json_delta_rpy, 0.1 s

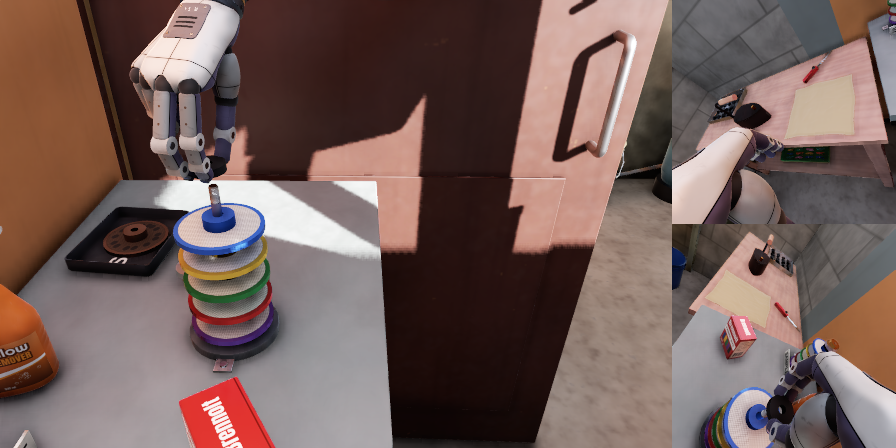R 532 -381 214, 2 1 -100, 80 60 2, 26, tips 16 28 124, 23 68 125, 6 70 125, -10 43 56, -22 42 51. L 466 208 216, 0 0 -100, -100 0 0, 96, tips 15 12 123, 21 -106 124, 4 -106 125, -13 -107 122, -28 -104 102. Base. Camera 663 61 410, -45 -73 -52, -85 53 -1

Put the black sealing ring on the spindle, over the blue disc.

{"right": {"position": {"x": -0.3, "y": 0.7, "z": -1.5}, "grip": 0.11}}
